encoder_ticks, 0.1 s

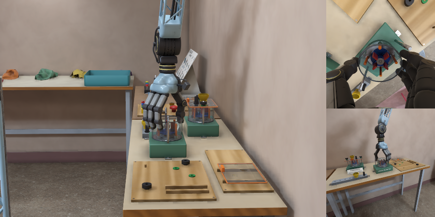R joints 36 78 24 113 69 -26 58, 531 -100 107, -1 -1 -100, -91 -42 1, 112, tips 0 -70 176, 30 59 178, 0 66 178, -30 58 178. Torso joints 908. Camera 5 -1648 484, 31 93 -20, 95 -31 0
2452,2932,2319,3338,2834,1757,2706,112,0,-70,176,30,59,178,0,66,178,-30,58,178,908

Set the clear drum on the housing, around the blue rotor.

2453,2932,2319,3338,2834,1757,2707,128,0,-77,176,30,72,178,0,76,178,-30,72,178,908
